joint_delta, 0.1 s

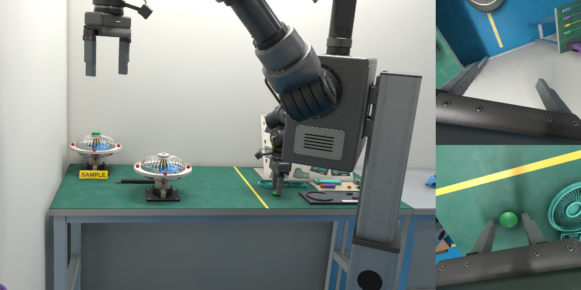R joints 80 72 -125 130 -55 -29 -73, 271 -417 827, 0 0 -100, 54 -84 0, 50. L joints -30 147 39 89 -84 47 126, 497 392 1293, 0 0 -100, 0 100 0, 110. Torso joints 790. Base. Camera -111 1248 1368, 35 -91 -22, -92 -37 7

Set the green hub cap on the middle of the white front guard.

R481492499482522495485460 B500500500
